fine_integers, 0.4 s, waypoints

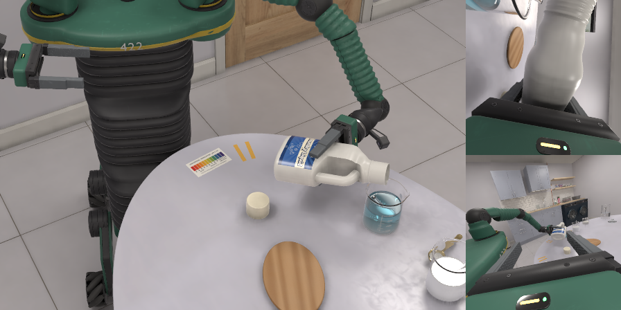R 370 -111 346, 10 99 -7, 99 -10 2, 110. L 562 417 145, 69 -72 -4, -7 -12 99, 75. Base. Camera 1794 57 1373, -72 9 -68, 13 99 0
37045,-11138,34631,-13325,-12237,-12587,11000,56232,41675,14478,15784,5134,6875,7480,0,0,0

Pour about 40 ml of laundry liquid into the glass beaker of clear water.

36980,-11189,34649,-13302,-12226,-12608,11000,56179,41618,14919,15646,5163,6825,6483,-1,7,0
